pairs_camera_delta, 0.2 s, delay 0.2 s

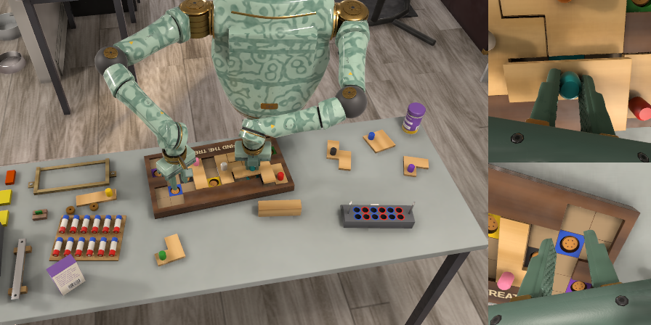R -199 61 1539, -1 65 76, -72 52 -45, 30. L 27 11 1644, 0 49 87, 100 1 0, 20. Base. Camera 2195, 1 -65 -76

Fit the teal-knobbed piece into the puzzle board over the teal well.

R: position x=+0 y=+0 z=+0 | L: position x=+0 y=+10 z=+13 rotation rx=-0.1 ry=+0.0 rz=+0.1 grip=-20
